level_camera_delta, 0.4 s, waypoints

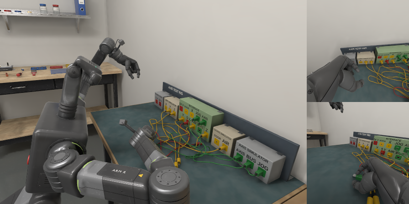R -55 511 839, -32 78 54, 56 -30 77, 10, tips 16 29 124, 15 65 126, 7 44 70, -10 40 62, -22 40 56. L -98 259 1102, 34 88 -33, -69 -1 -72, 14, tips 15 -26 125, 15 -67 125, 6 -43 74, -10 -40 66, -21 -39 60. Base. Camera 531, 1 35 94, 100 -2 0

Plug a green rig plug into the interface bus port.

R501492498500500501500t500499500i500500500m499500501r500500501l500500500 L500500500t500500500i500499500m500500500l500500499 B500500500
